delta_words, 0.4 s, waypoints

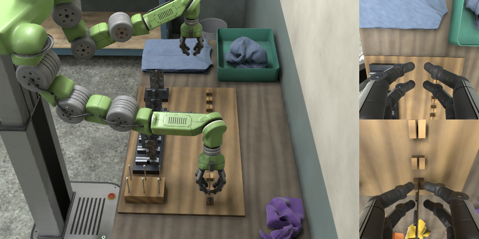R 90 1287 1037, -1 97 -26, 100 0 -4, 15, tips 18 -15 146, 18 15 146, -18 15 146, -18 -15 146. L 35 1152 1708, 1 100 7, 100 0 -4, 15, tips 19 15 147, 18 -15 147, -18 -15 147, -18 15 146. Base. Camera 1369, -1 68 74, 100 2 0

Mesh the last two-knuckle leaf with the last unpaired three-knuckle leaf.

R right 0 close 8t500504500i500496500m500496500r500504500 L right 0t500500500i500500500m500500501r500500500 B500500500
